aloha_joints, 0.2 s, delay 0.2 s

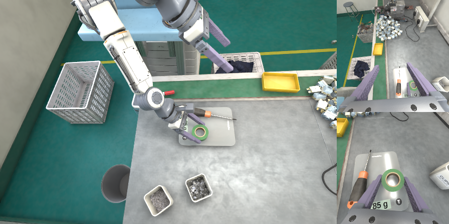R joints -39 64 69 63 29 86, 728 315 59, 10 64 -76, 99 -15 0, 61. L joints 3 6 115 -46 68 -68, 607 364 334, -4 66 -75, 100 7 1, 80. Torso joints 671. Camera 946 307 669, -42 -18 -89, -15 98 -13
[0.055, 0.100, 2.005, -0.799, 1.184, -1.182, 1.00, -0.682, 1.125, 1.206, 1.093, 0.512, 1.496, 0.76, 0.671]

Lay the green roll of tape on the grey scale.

[0.055, 0.101, 2.004, -0.798, 1.184, -1.182, 1.00, -0.685, 1.147, 1.196, 1.117, 0.503, 1.473, 0.64, 0.671]
